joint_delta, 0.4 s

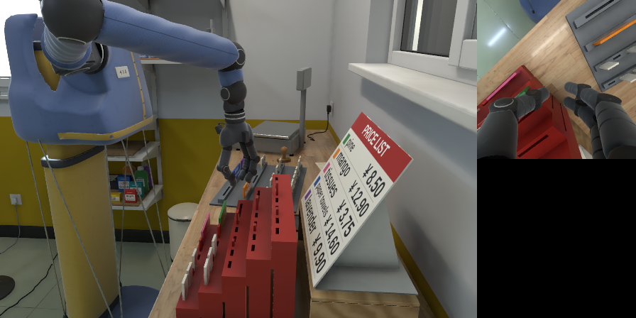R joints 109 54 -116 118 -71 4 97, 671 -314 167, 4 6 -100, 56 82 7, 25, tips 0 -24 176, 15 23 178, -15 24 178. Torso joints 836. Base. Camera 950 -1421 586, -23 92 -30, 97 24 -1

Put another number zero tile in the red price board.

R495459500489515516358501t500499500i500500500m500500500 B500500500
